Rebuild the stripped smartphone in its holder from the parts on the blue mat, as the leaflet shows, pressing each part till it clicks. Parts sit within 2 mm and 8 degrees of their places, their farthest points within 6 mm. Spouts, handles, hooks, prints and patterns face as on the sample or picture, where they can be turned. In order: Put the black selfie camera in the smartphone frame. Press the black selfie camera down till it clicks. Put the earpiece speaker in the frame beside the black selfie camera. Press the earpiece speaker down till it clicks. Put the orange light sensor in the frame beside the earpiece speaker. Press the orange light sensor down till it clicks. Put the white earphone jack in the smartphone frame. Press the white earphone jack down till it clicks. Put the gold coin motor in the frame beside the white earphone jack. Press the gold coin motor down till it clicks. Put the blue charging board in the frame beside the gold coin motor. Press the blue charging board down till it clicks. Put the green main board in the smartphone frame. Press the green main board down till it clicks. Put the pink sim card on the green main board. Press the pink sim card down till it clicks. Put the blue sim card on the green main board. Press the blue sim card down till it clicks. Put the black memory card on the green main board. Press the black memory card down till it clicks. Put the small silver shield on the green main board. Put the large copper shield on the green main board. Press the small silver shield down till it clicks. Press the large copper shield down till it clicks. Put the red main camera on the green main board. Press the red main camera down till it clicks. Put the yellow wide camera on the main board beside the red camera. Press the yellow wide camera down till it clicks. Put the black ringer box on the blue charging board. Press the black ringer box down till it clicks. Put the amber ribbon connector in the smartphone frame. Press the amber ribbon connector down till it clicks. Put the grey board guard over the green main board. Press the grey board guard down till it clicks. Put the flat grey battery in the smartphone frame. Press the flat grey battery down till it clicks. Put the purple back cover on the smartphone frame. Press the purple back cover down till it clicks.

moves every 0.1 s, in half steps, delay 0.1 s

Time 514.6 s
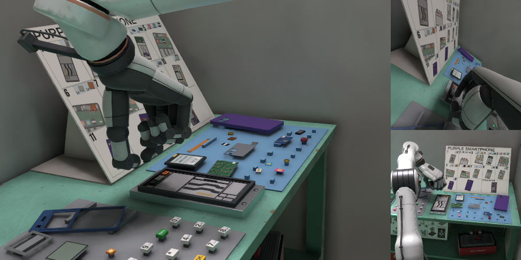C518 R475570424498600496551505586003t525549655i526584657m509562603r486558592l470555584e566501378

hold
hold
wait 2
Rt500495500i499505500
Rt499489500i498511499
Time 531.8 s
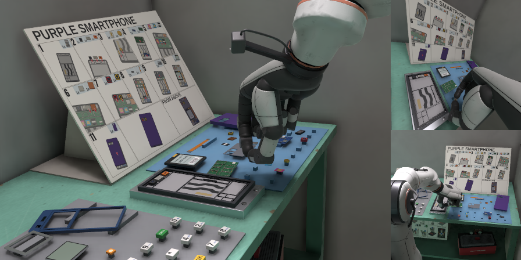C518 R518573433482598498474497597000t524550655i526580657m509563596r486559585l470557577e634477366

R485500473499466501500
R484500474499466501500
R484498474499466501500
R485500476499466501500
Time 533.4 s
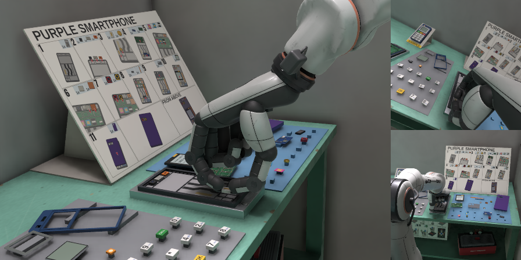C518 R507578414489598486414498551000t524550655i526580657m509563596r486559585l470557577e630477367

hold
R500506500
R500510500
R501514499
R503512500
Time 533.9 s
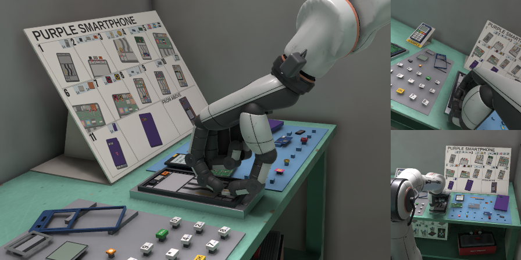C518 R507579414489598486414498551000t524550655i526580657m509563596r486559585l470557577e630477367

R503508500500502500500
hold
hold
Rt501503499i501497498m500500499
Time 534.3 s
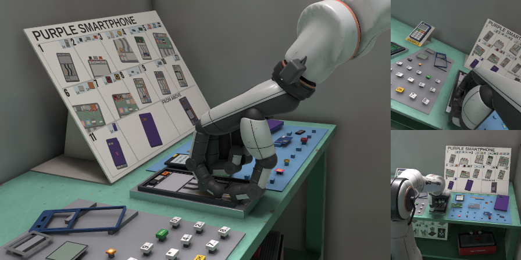C518 R507581414489598486415498552000t524550655i526580658m509563596r486559585l470557577e629477367

Rt500501500i500499500m500500499
R500500500t500499500i500501500m500500501
Rt500498500m500500501
Rt500497500i500502500
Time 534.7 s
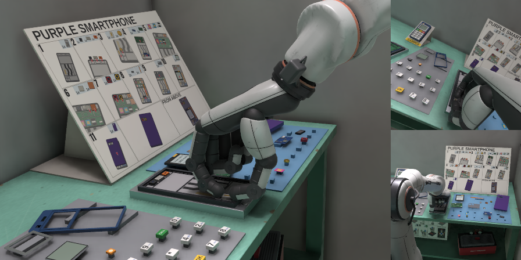C518 R507581414489598486414498552000t524550655i526580658m509563596r486559585l470557577e629477367

Rt500496500i500503500
hold
Rt500497501
Rt500497501
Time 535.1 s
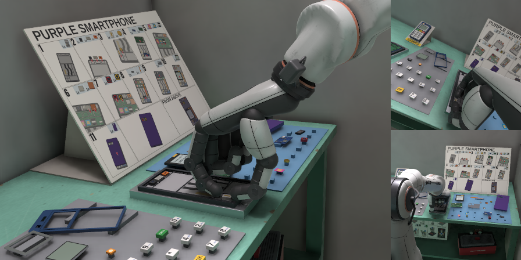C518 R507581414489598486414498552006t524546655i526584658m509563596r486559585l470557577e629477367

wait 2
R501494501
R501486501t500503500i500496499m499499509r500498509l501498508
R501480501t500507500i500494499
R503480500i500494499
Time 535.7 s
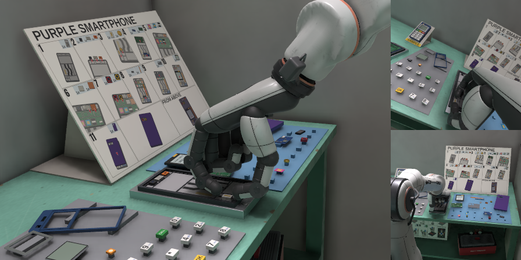C518 R507579414489598486414498552006t524545655i526583658m509562598r486558587l470556579e630477367

R504484504t500505500i501494500
R507486510t500504500i501495500
R508492512i500495500m500501501
R510498510t500504500
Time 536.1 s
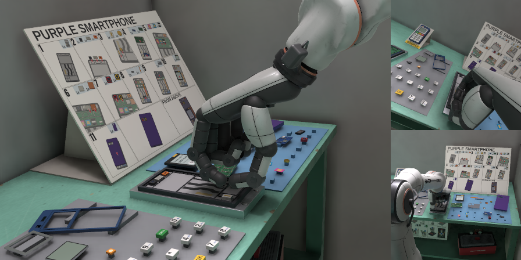C518 R508576415489598486415498552000t524553655i527577657m509561605r486557594l470555585e631477366

R506500506t500504500
Rt500505499i501499499
Rt500502498i501496498m499500500r500500499l500501499
Rt501504498i502494497m499500495r500500496l501500496
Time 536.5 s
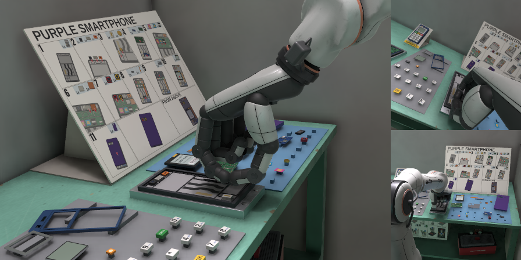C518 R509576416489598486414498552000t524557655i526575658m509562605r486557594l470555585e632477366

Rt501501499i501496498l501500496
Rm500500495r500500496l501500496
Rt500501499i500498499m501500496r499501496l500501497
hold
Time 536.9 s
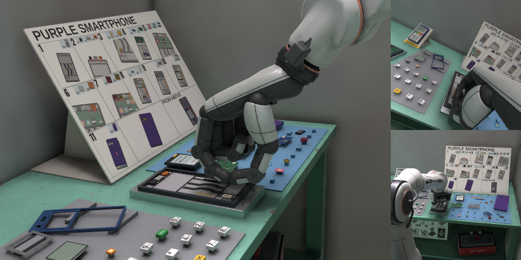C518 R509576416489598486414498552000t525556655i528573657m508562600r486557589l471555580e632477366

R500500500i500499499l500501498
R497510494r500501498l500501499
R493518487
R496516490r500501499
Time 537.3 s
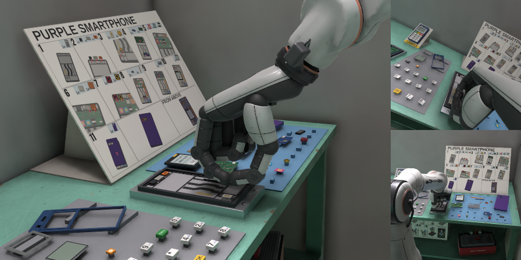C518 R509576416489598486415498552000t524556654i527574657m509562597r486557587l470557578e631477366

R499510496
R501508499
R503508500
R501510501
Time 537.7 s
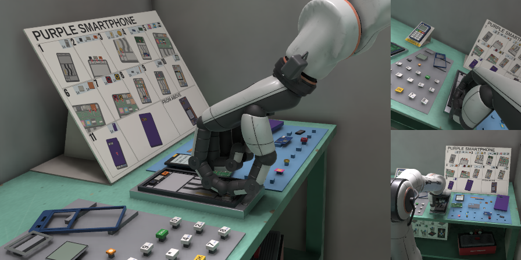C518 R508580414489598486414498552000t524556654i527574657m509562597r486558586l469557578e630477367

R501516501t501505498i501495497r500500501
R503524500t502513494i502488493r500501500
R503530500t503520490i503481489m500501497r500501498l500500498
R503530497t503521490i502481489m500500496r500501496l500501497
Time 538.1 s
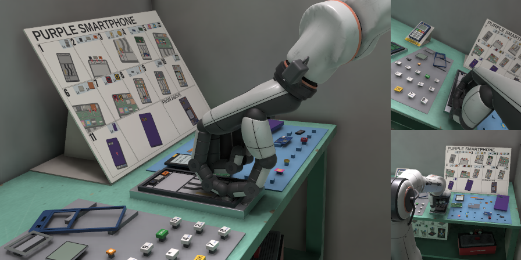C518 R508581415488598486415497552000t525557652i531572654m509562597r486558586l469557578e629477367

Rt503520491i500483490m500500496l501501497
Rm500500496r499501496l501501497
Rl500501497
R503524497m500501497r499501497
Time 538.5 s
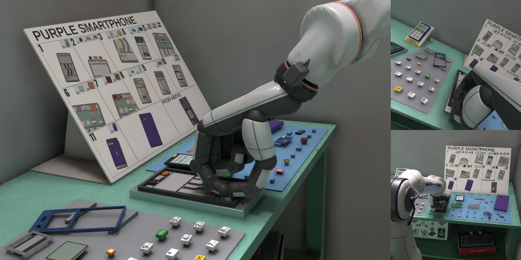C518 R508581415487598486415496552000t523558651i527572654m509562593r486559582l470558575e629477367

R503508497m500502498r500502498
R504488502499498499500t505519492
R517466520499492499500t504512495i502489494m500500503r500500502l501499502
R529450544500486500500t502500499i500502498m500495507r500497509l501499505
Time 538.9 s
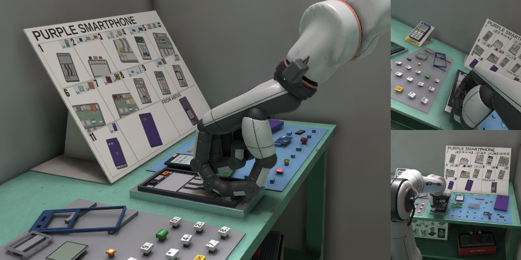C518 R509579415489598485414498551000t523559653i527572655m509564589r486561579l469559572e631477366

R542460562500482500500t501491502i498511501m500498513r500497508l502496508
R547482569500478500500t501491502i498512501m500501510r500498511l501497509
R551494576500474500500i498509502m500500504
R553498579499474499500m500500503r500499504l500501504
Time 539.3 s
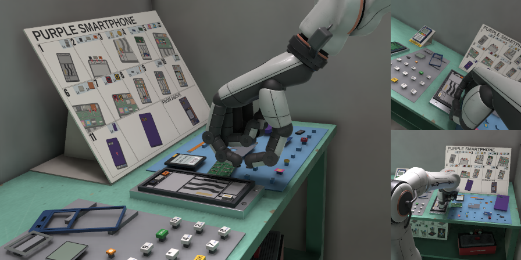C518 R518572429490598484407497537001t524551654i526583656m509562602r486557591l470555582e628477367

R555498583499474499500m500500503r500500502l500500502
R553500579500474500500
R551502576501476499500
R547506569500478497500
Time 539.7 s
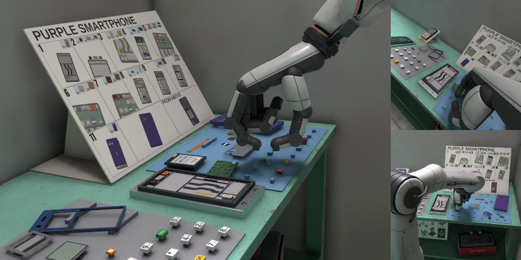C518 R530572446493598483402497518003t524549655i525585657m509562605r486557594l469555585e621477377

R538510555500482497500
R529512542500488497500
R519512526
R511512514500498500500
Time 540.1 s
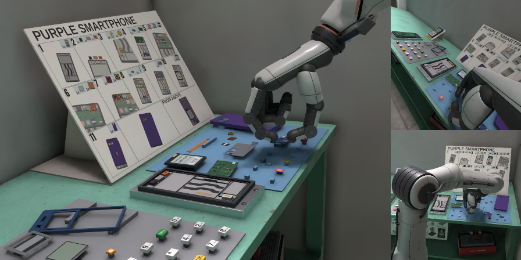C518 R537574456496598482400497507003t524549655i525585657m509562605r486557594l469555585e618479385

R504508504
hold
hold
hold
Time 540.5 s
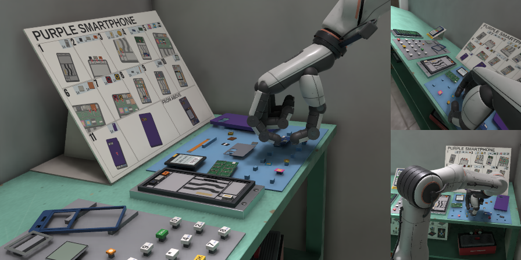C518 R538576458496598482400497506003t524549655i525585657m509562605r486557594l469555585e617479387

hold
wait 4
R495490491t500505500i501495500
R486482483
R471482461t500505500i501495500
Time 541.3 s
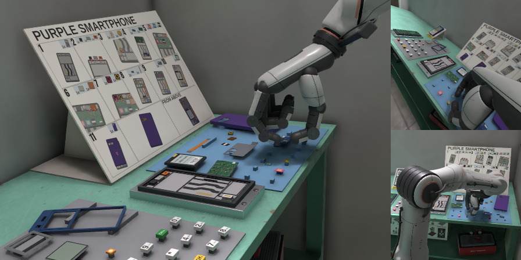C518 R538575458496598482400497506002t524550655i525584657m509562605r486557594l469555585e617479386

R459486440t500503500i500495500
R449492424t500503500i500495500
R444496418500500500500t500503500i500495500
R443498414t500504500i500496500
